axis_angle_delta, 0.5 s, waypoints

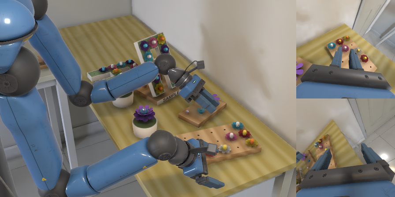R 568 -229 129, 74 18 -65, -11 -92 -38, 94. L 653 57 136, 67 -47 -57, -58 -81 0, 25. Base. Camera 252 -1011 922, 13 82 -55, 98 -17 -2

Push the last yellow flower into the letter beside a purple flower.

right position: 0.0 0.0 0.0
left position: 6.2 -6.8 -0.5; rotation: -0.05 -0.03 -1.00 4.8
base: 0.0 0.0 0.0
